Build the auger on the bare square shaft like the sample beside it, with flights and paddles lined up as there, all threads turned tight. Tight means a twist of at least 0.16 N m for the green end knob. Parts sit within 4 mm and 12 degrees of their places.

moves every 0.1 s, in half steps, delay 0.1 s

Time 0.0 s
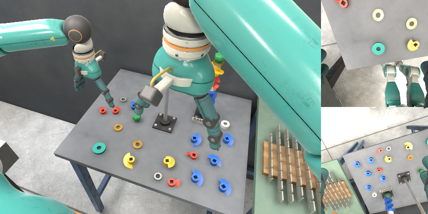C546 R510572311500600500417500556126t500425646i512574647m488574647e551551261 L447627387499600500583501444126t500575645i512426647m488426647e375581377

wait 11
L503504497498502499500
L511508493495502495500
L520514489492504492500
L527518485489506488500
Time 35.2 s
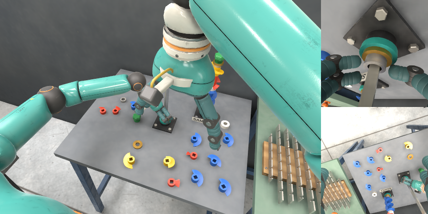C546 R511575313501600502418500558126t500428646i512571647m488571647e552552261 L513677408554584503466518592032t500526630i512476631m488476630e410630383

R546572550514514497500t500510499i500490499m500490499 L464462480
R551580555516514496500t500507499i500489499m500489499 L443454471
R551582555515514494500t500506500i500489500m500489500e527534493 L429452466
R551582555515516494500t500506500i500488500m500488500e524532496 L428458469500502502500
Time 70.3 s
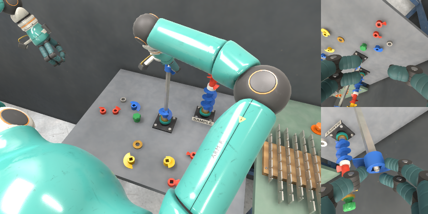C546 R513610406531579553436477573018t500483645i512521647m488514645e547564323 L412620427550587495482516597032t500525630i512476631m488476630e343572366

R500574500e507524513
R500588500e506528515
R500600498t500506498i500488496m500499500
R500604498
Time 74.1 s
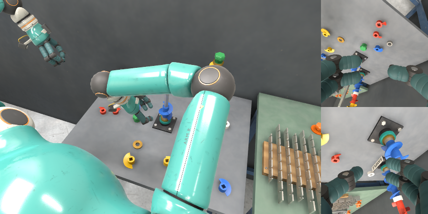C546 R494645382552581528483478596031t500475646i512524647m488523647e530576339 L412620427550587495482516597032t500525630i512476631m488476630e343572366

R511506454498556500500e477482500
R513508455499556502500e487490499
R518512458499556502500e502502500
R525514461499556502500
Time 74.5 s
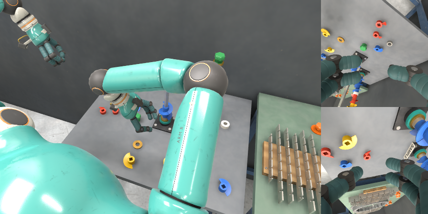C546 R497647372557582503524479595031t500475646i512524647m488523647e526574340 L412620427550587495483516597032t500525630i512476631m488476630e343572366

R527516462500556502500
R530518465500556502500
R533518469499556502500
R536520472499556502500
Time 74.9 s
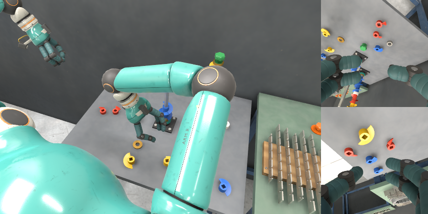C546 R503650363553583480561480577031t500475646i512524647m488523647e531576339 L412620427550586495483516597032t500525630i512476631m488476630e343572366

R537522474500556502500
R540524477500556502500e544514485
R540526479500556502500e546512480
R541524481500556502500
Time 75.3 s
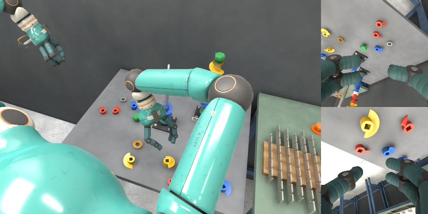C546 R511655357538584461587481545031t500475646i512524647m488523647e540580336 L412620427550586495482516597032t500525630i512476631m488476630e343572366

R543526481500556502500
R545526482502554501500
R544526485502554501500
R544526485502556500500
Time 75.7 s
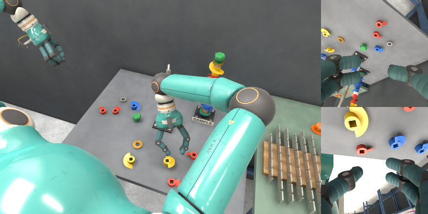C546 R519661353518584450598482506031t500475646i512524647m488523647e551583330 L412620427550586495483516597032t500525630i512476631m488476630e343572366

R544526485502556500500
R543526483502554501500e550512454
R543526481502554501500e549508448
R542526479502556500500e546510447
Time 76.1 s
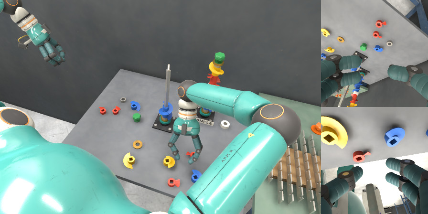C546 R528667349496585448592483465031t500475646i512524647m488523647e562587321 L412620427550586495482516597032t500525630i512476631m488476630e343572366

R542526477502556500500e545512443
R539524476502554500500e542504438
R537522474502550500500
R526516479502538500500
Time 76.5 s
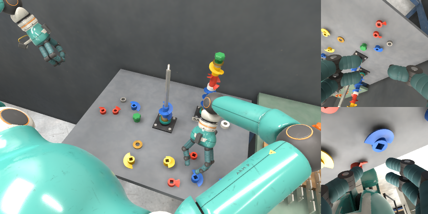C546 R536672343476586455570483431031t500475646i512524647m488523647e572589309 L412620427550586495482516597032t500525630i512476631m488476630e343572366

R516512483502526500500
R508506490500514500500
hold
hold
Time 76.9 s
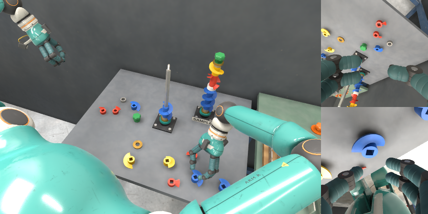C546 R539674340469586460557484420031t500475646i512524647m488523647e576589301 L412620427550586495482516597032t500525630i512476631m488476630e343572366

R496516499502498500500
R491530498
R493536498500498500500
R498532499
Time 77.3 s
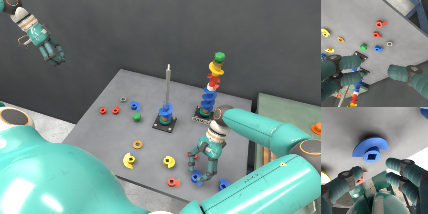C546 R538678340470587461558484420031t500475646i512524647m488523647e576591301 L412620427550587495482516597032t500525630i512476631m488476630e343572366

R500526500
R500520500
hold
hold
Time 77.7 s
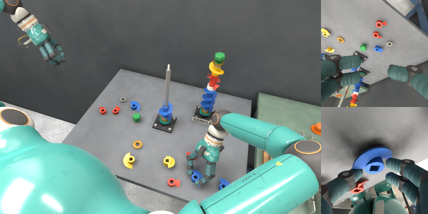C546 R538684340470587460559484421031t500475646i512524647m488523647e576594303 L412620427550587495482516597032t500525630i512476631m488476630e343572366

Rt500505500i500496500m500496500
R500500500t500506500i500495500m500495500
Rt500506500i500495500m500495500
Rt500501500i500499500m500499500
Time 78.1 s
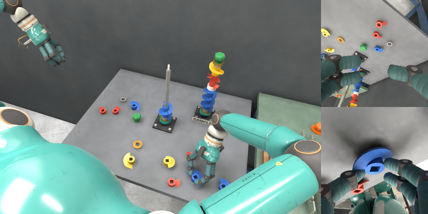C546 R538684340470587460559484421024t500479646i512521647m488520647e576594303 L412620427550587495482516597032t500525630i512476631m488476630e343572366

Rt500504498i500497499m500498499
Rt500507497i500494498m500496498
Rt500509497i500493498m500495498
Rt500507498
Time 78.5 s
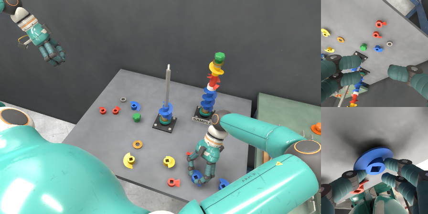C546 R538684340470587460559484421020t500482645i512521647m488516645e576594303 L412620427550587495482516597032t500525630i512476631m488476630e343572366

Rt500507498i500491498m500497500
Ri500490497m500498500
hold
R500498500t500507498m500499500
R500490500
R500478500
